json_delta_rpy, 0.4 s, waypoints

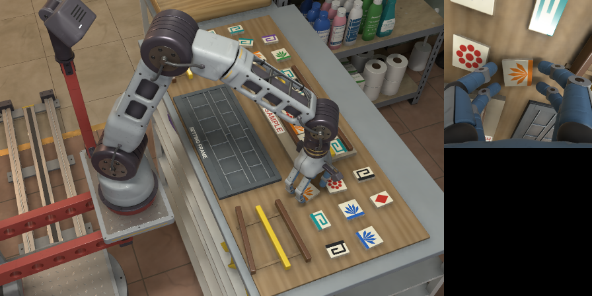R 749 -270 38, 0 0 -100, -95 -32 0, 59, tips 18 -38 146, 18 37 147, -18 37 147, -18 -37 147. Base. Camera 245 -946 1165, 23 60 -77, 93 -36 0

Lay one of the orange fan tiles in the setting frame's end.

{"arm": {"position": {"x": 0.3, "y": -0.3, "z": -11.8}, "grip": 0.39, "thumb": {"thumb_x": 0.0, "thumb_y": 5.0, "thumb_z": 0.0}, "index": {"index_x": 0.0, "index_y": -5.0, "index_z": 0.0}, "middle": {"middle_x": 0.0, "middle_y": -5.0, "middle_z": 0.0}, "ring": {"ring_x": 0.0, "ring_y": 5.0, "ring_z": 0.0}}, "base": {"forward": 0.0, "left": 0.1, "turn_left": 0.0}}
